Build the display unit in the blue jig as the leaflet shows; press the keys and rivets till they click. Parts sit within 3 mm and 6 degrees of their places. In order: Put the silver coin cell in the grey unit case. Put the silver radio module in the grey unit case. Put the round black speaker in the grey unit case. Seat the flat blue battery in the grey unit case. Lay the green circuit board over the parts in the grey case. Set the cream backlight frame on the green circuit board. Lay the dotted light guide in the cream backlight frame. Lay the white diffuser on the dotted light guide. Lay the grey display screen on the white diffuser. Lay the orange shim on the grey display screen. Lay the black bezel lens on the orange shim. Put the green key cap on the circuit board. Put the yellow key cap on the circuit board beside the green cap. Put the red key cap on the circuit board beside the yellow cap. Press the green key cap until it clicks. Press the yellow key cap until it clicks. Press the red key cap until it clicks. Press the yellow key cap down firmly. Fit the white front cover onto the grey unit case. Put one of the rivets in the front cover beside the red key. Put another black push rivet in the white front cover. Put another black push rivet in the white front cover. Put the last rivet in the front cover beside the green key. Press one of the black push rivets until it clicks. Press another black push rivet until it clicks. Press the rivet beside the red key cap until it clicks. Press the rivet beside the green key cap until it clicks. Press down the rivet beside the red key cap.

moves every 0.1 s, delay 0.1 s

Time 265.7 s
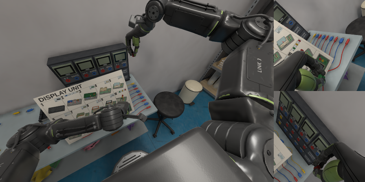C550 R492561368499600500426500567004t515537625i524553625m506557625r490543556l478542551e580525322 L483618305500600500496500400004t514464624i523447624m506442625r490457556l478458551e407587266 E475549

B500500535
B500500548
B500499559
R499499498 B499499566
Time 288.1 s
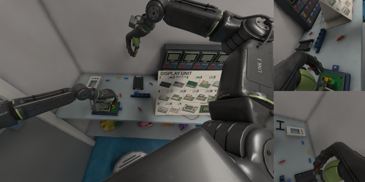C550 R492561368500600500426500567004t515537625i524553625m506557626r490543556l478542551e581525321 L457628332502600504422504437020t515470625i524436625m506437625r490460566l479461559e389556262 E475549

R494510494500508500500 L509485483500497500500
R491515491501512499500 L512487477499491500500
R489519489501515499500 L514492473498485500500
R488522489501517500500 L514496473499482500500
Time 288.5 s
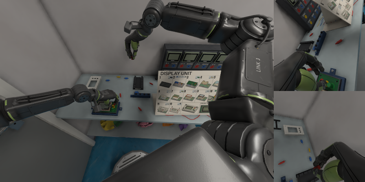C550 R490567366500600500436500577004t515537625i524553625m506557626r490543556l478542551e578525322 L462624325501600503429503430020t515470625i524436625m506437625r490460566l478461559e387551261 E475549

R487524489500518500500 L514498475499481500500
R487524488500518500500 L514498475499481500500
R487523489501518500500e476496507 L514497475499481500500
R488523489500518500500 L514497476499481500500
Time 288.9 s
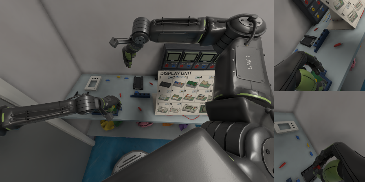C550 R484578361500600501459499591004t515537625i524553625m506557626r490543556l478542551e570524326 L468623314501600502452502413020t515470625i524436625m506437625r490460566l478461559e388558260 E475549

R488523488500518500500 L514498475499482500500
R488524488501519499500t500512496 L513498475499482500500e514511512
R488523489501519499500 L513498476499481500500
R488523490500518500500 L513499476499481500500
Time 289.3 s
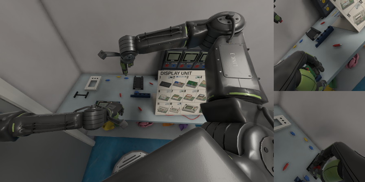C550 R479589357502600502486498599004t515537625i524553625m506557626r490543556l478542551e557524329 L474622303500600501478502402020t515470625i524436625m506437625r490460566l478461559e394564265 E475549

R488523489500518500500 L513498477499483500500
R488523489500518500500e464509504 L510498481499487501500
R488524489501518499500e463509502 L507499486499490501500
R488524489501518499500 L503499493
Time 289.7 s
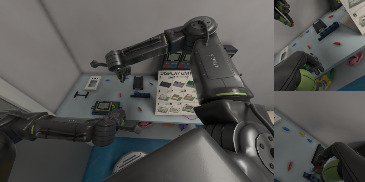C550 R474600352502600502514498599004t515537625i524553625m506557625r490543556l478542551e541528331 L479622294500600500501500400020t515470625i524436625m506437625r490460566l478461559e403570271 E475549

R488523489500518500500
R488523489500518500500 L500499499500500500500
R488523489501518500500
R488523489501518500500
